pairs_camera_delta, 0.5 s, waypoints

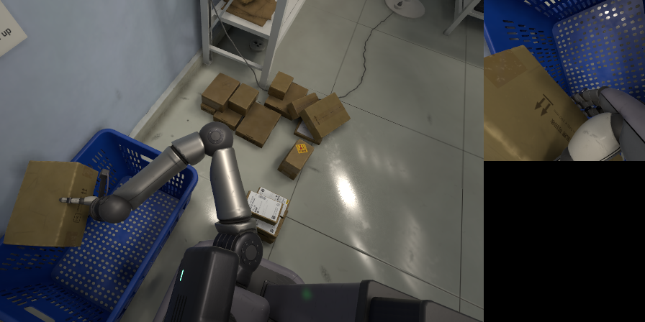R -470 120 711, -99 -7 10, 7 31 95, 81, tips 13 -15 101, 17 94 101, 3 93 104, -11 93 100. Base. Camera 1104, 10 -45 -89

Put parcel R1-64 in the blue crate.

position x=+1 y=-1 z=-3 rotation rx=+0.1 ry=-0.9 rz=+0.4 thumb thumb_x=-2 thumb_y=+20 thumb_z=+4 index index_x=+0 index_y=-21 index_z=+5 middle middle_x=+1 middle_y=-14 middle_z=+2 ring ring_x=+0 ring_y=-11 ring_z=+3 | base forward=+2 left=+1 turn_left=+0.0
